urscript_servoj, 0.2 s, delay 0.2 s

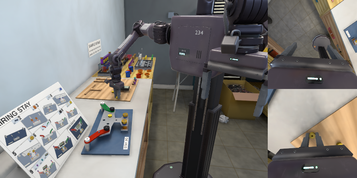R joints 80 114 -122 107 -49 -7 72, 183 -535 887, 0 0 -100, 13 -99 0, 22. L joints -25 138 34 104 -77 40 134, 460 302 1248, 0 0 -100, 0 -100 0, 110. Torso joints 850. Base. Camera 880 429 1441, -62 -69 -39, -74 67 -2
servoj([1.3939, 1.9817, -2.1249, 1.8680, -0.8582, -0.1271, 1.2574]) # right
rq_move(205) # right
servoj([-0.4400, 2.4063, 0.5925, 1.8128, -1.3380, 0.7052, 2.3316]) # left
rq_move(0) # left
set_torso([0.850])
set_base([0.000, 0.000, 0.0000])

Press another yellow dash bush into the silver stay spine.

servoj([1.3885, 2.0038, -2.0891, 1.8870, -0.8900, -0.1262, 1.2565]) # right
rq_move(254) # right
servoj([-0.4392, 2.4052, 0.5919, 1.8137, -1.3383, 0.7047, 2.3312]) # left
set_base([0.000, 0.000, 0.0002])
